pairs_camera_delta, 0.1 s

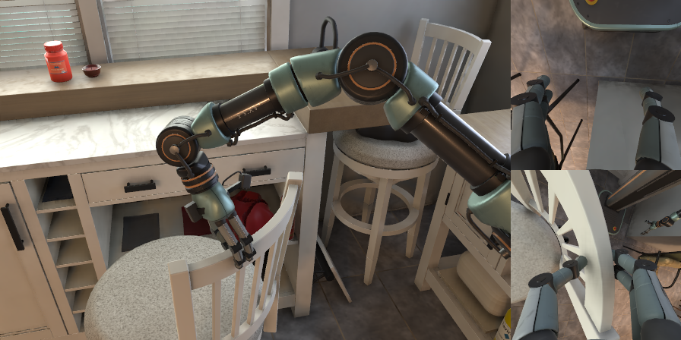R -31 154 803, 39 86 33, 49 11 -86, 20, tips 0 -21 144, 12 16 146, -12 16 147. L 487 1017 596, -8 88 47, 98 -2 20, 126, tips 0 75 146, 12 -74 147, -12 -74 147. Camera 1712, 0 -83 -56

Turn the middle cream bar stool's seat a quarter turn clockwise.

R: position x=-34 y=+13 z=-20 rotation rx=-4.1 ry=+3.3 rz=+8.4 grip=-15 thumb thumb_x=+0 thumb_y=+14 thumb_z=-5 index index_x=+0 index_y=-13 index_z=-5 middle middle_x=+0 middle_y=-14 middle_z=-5 | L: position x=+0 y=+0 z=+0 rotation rx=+0.0 ry=+0.0 rz=+0.1
